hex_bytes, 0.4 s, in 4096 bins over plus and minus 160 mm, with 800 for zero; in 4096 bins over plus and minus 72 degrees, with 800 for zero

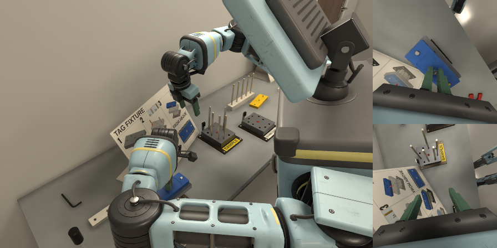R -1 512 762, 20 96 19, 69 0 -72, 68. L -79 679 537, 0 100 -1, -20 -1 -98, 12. Base. Camera 787, -2 61 79, 100 3 0

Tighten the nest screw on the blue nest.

8008008008008008006248007FE8107F57FFD15FFF800800800
